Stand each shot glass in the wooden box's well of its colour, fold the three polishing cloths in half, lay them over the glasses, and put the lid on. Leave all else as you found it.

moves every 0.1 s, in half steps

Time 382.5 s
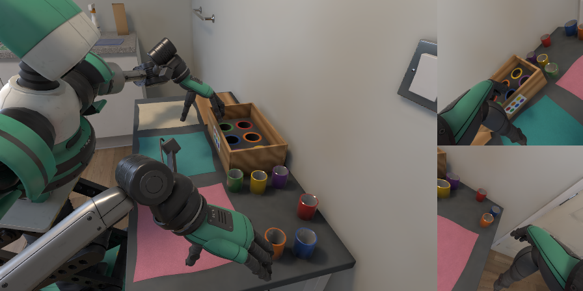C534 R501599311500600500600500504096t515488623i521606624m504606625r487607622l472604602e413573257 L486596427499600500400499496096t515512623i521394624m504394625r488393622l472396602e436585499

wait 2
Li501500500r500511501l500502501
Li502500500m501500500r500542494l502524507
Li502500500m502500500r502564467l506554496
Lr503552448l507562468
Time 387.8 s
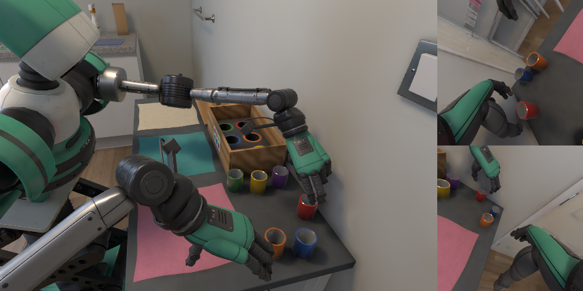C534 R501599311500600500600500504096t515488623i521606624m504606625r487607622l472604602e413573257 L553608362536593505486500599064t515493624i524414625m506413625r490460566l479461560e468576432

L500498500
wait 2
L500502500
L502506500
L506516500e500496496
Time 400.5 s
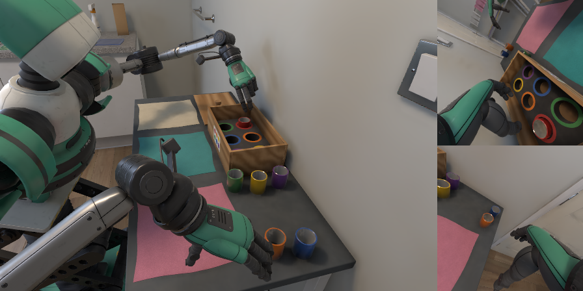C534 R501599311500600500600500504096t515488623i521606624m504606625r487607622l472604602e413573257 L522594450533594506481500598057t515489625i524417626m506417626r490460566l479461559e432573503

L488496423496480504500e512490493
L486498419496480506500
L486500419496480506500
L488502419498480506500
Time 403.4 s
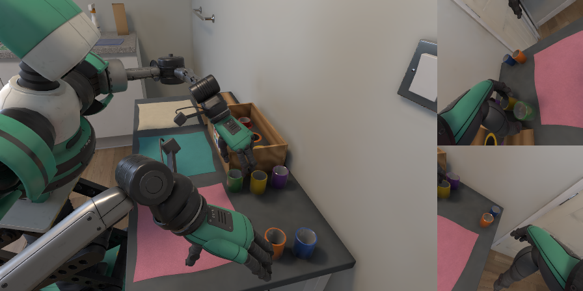C534 R501599311500600500600500504096t515488623i521606624m504606625r487607622l472604602e413573257 L511611387512599512431499573057t515490625i524417626m506417626r490460566l479461559e458574478

L498526502
L498530502e496508506
L498528500e496506504
L500522500
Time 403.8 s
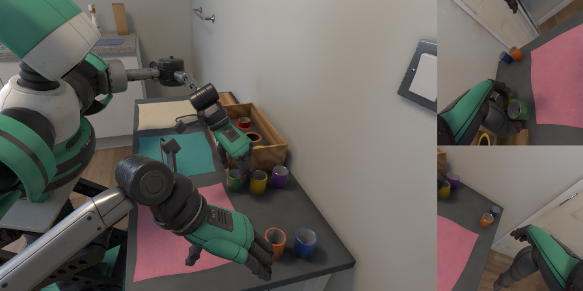C534 R501599311500600500600500504096t515488623i521606624m504606625r487607622l472604602e413573257 L510617387512599512431499573057t515490625i524417626m506417626r490460566l479461559e458576478

L500516500
L500510500
L500504500
hold
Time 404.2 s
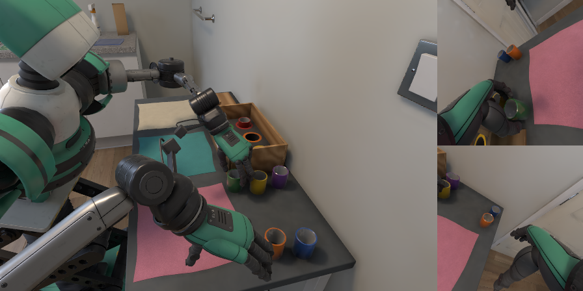C534 R501599311500600500600500504096t515488623i521606624m504606625r487607622l472604602e413573257 L510620387512599512431499573057t515490625i524417626m506417626r490460566l479461559e457577478

hold
hold
Lt500496500i500505500m500506500
hold
Lt500496500i500505500
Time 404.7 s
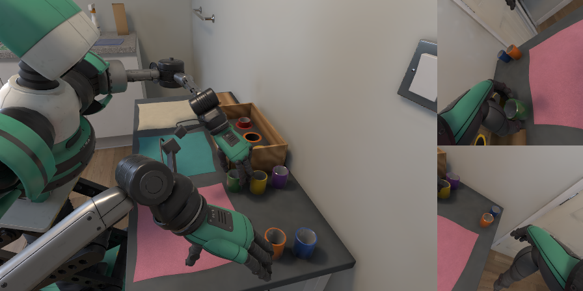C534 R501599311500600500600500504096t515488623i521606624m504606625r487607622l472604602e413573257 L510620387512599512431499573050t515487625i524421626m506422626r490460566l479461559e457577478

Lt500496500i500505500m500506500
Lt500496500i500506500m500506500
Lt500496500i500506500m500506500
Lt500495500i500506500m500501500
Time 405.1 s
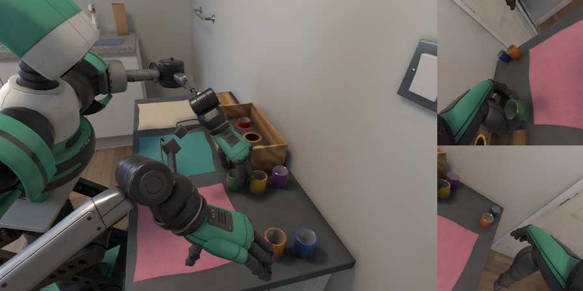C534 R501599311500600500600500504096t515488623i521606624m504606625r487607622l472604602e413573257 L510620387512599512431499573042t515484625i524427626m506427626r490460566l479461559e457577478

Lt500498499i500501499m500502499
Lt501492498i499503499m500505498r500500499l500500499
Lt501485497i499506498m500508497r500500497l500500497
Lt501481496i499509498m500509497
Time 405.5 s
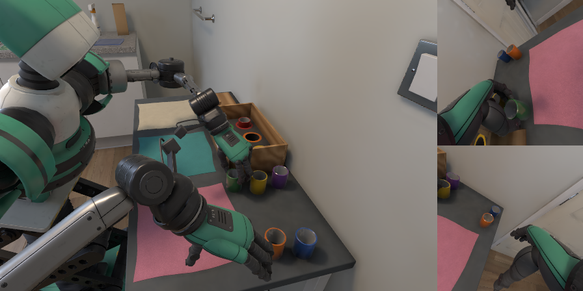C534 R501599311500600500600500504096t515488623i521606624m504606625r487607622l472604602e413573257 L510620387512599512431499573039t515482624i524428625m506428625r490460564l479461558e457577478

Lt501483497r500500497
Lt501483497m500509498r500500497l501499497
hold
Lr500500497
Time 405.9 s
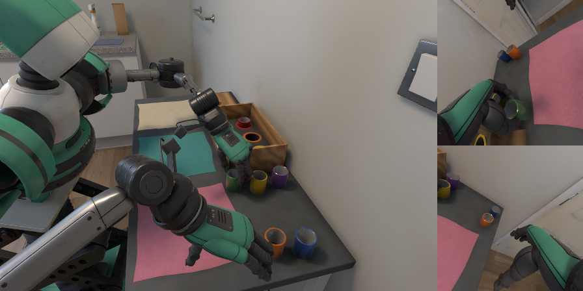C534 R501599311500600500600500504096t515488623i521606624m504606625r487607622l472604602e413573257 L510620387512599512431499573039t515482624i524428625m506428625r490460561l479460555e457577478

Lr500499497l500500498
hold
L500496500r500499498l500500498
L500490500
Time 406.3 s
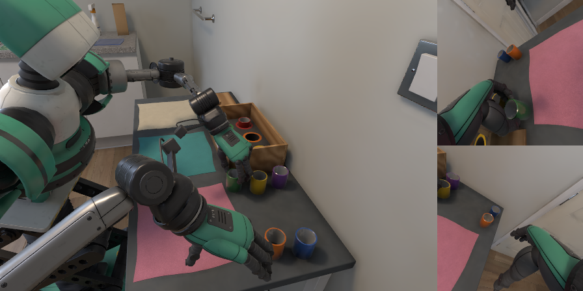C534 R501599311500600500600500504096t515488623i521606624m504606625r487607622l472604602e413573257 L510620387512599512431499573039t515482624i524428625m506428625r490459558l479460552e457577478

L498478500r500499498l500499499
L498466500
L498456500
L498450500498502500500r499499499l500499499
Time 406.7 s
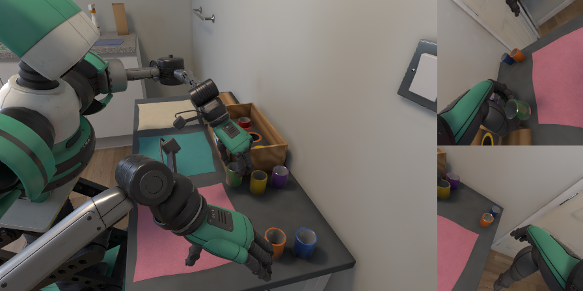C534 R501599311500600500600500504096t515488623i521606624m504606625r487607622l472604602e413573257 L510612387512599512431499573039t515482624i524428625m506428625r490458556l478459552e458575478

L500442498
L500432498500504500500
L500426500e504464494
L500428506500506500500e500464500
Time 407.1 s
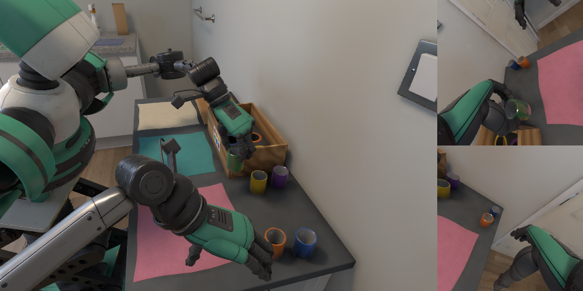C534 R501599311500600500600500504096t515488623i521606624m504606625r487607622l472604602e413573257 L510598387513599511433500575039t515482624i524428625m506428625r490457556l478458551e458570477

L499438516500506500500
L496452530500506500500
L496466546500508500500
L495480560500508500500
